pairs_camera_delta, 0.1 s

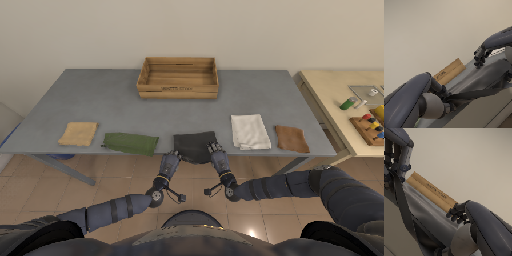R 92 127 773, -22 -21 95, -20 -95 -25, 67, tips 15 6 124, 21 88 125, 3 88 125, -13 89 122, -27 89 109. L -60 143 738, 23 -12 97, -23 96 18, 0, tips 15 -38 126, 22 -53 126, 3 -52 127, -13 -47 122, -28 -49 110. Base. Head 0 55. Camera 706, 0 -57 -82

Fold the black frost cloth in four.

R: position x=+0 y=-2 z=+1 grip=+1 thumb thumb_x=+0 thumb_y=+0 thumb_z=+0 index index_x=+0 index_y=-1 index_z=+0 middle middle_x=+0 middle_y=-1 middle_z=+0 ring ring_x=+0 ring_y=+0 ring_z=+0 little little_x=+0 little_y=+2 little_z=+0 | L: position x=+0 y=+0 z=+0 thumb thumb_x=+2 thumb_y=-27 thumb_z=-10 index index_x=-2 index_y=+15 index_z=-5 middle middle_x=+1 middle_y=+10 middle_z=-5 ring ring_x=+0 ring_y=-1 ring_z=+0 little little_x=+0 little_y=-1 little_z=+0 | head pan=+0.0 tilt=+0.1
